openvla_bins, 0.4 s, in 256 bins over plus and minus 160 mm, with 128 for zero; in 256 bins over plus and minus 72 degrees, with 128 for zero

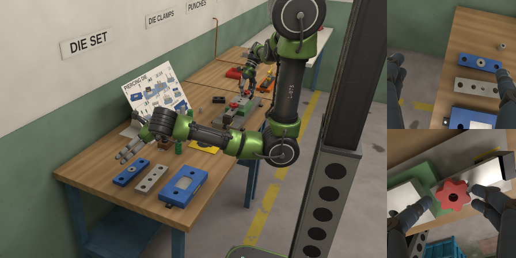R 301 -212 1901, -2 87 50, 70 -35 63, 56, tips 0 -37 145, 12 37 147, -12 36 146. L -210 62 1152, -65 51 56, 34 -47 82, 126, tips 0 75 145, 12 -74 147, -12 -74 147. Base. Camera 869, 3 -86 -50

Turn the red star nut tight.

128 127 128 128 128 129 95 128 134 128 128 122 127 128 123 128 128 128 128 128 128 128 255 128 128 128 128 128 128 128 128 128 128 128 128
